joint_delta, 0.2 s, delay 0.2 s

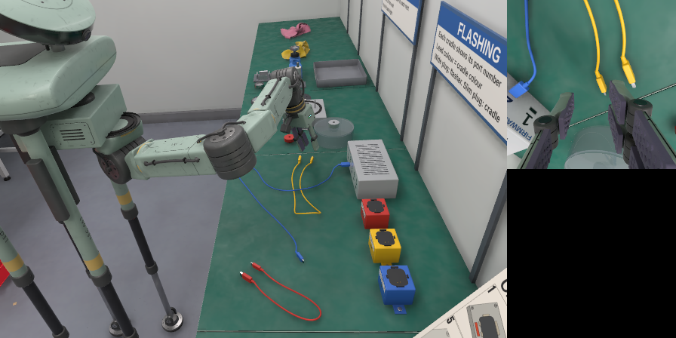R joints 32 105 -84 106 92 -80 22, 736 210 881, 27 12 -95, -78 60 -15, 35. Torso joints 583. Base. Camera 653 -841 1525, -8 82 -57, 99 4 -9

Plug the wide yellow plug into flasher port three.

R416498504394613382250500 B500500500
